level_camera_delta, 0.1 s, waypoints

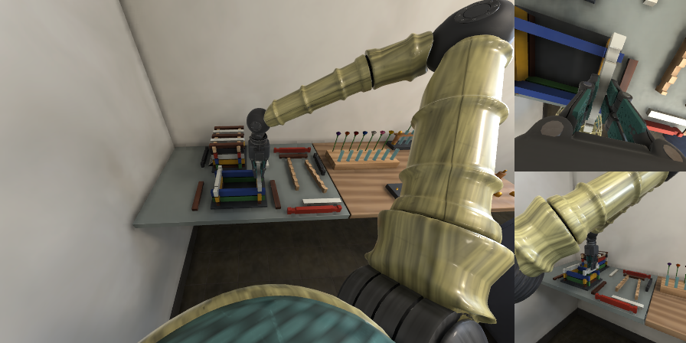R 6 489 561, 0 100 0, 100 0 5, 16. Base. Head -26 41. Camera 622, 0 66 75, 100 0 0

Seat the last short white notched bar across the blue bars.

R500502500499500500493 B500500500 E501500
